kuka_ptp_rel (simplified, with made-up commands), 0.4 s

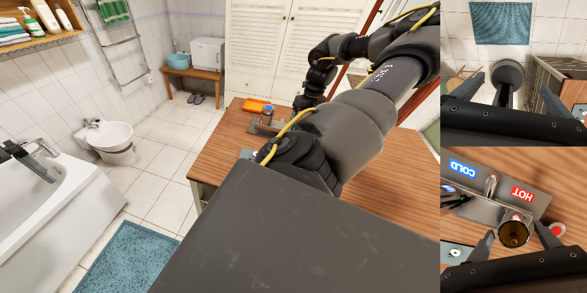R joints 47 124 -78 94 -64 21 114, 88 -758 98, 0 0 -100, -74 -67 0, 78. L joints 151 -6 -135 100 -26 51 -158, 456 9 285, 0 0 -100, 0 -100 0, 110. Torso joints 706. Base. Head -59 46. Camera 91 -70 544, 36 -60 -72, -86 -52 0

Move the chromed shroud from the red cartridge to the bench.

R: PTP_REL {A1 0.26, A2 -0.21, A3 -0.65, A4 -0.06, A5 0.44, A6 -0.20, A7 0.01}
L: PTP_REL {A1 0.06, A2 -0.05, A3 0.09, A4 0.02, A5 -0.02, A6 0.02, A7 0.09}
